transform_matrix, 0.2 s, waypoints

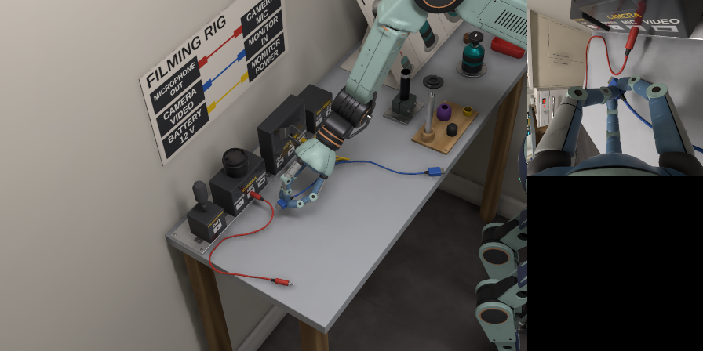R 570 235 57, 49 61 -62, -43 -45 -78, 6, tips 0 -2 139, 15 3 144, -15 3 145. Base. Camera 233 1287 1309, 24 -64 -73, -96 -25 -9
matrix: 0.759 -0.429 0.490 0.570 -0.650 -0.453 0.610 0.235 -0.039 -0.782 -0.623 0.057; gripper: 0.006; thumb: 0.000 -0.002 0.139; index: 0.015 0.003 0.144; middle: -0.015 0.003 0.145
base: 0.000 0.000 0.000

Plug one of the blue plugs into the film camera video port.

matrix: 0.703 -0.560 0.439 0.561 -0.707 -0.483 0.516 0.233 -0.077 -0.673 -0.735 0.060; gripper: 0.019; thumb: 0.000 0.008 0.133; index: -0.020 -0.009 0.117; middle: 0.021 -0.009 0.117
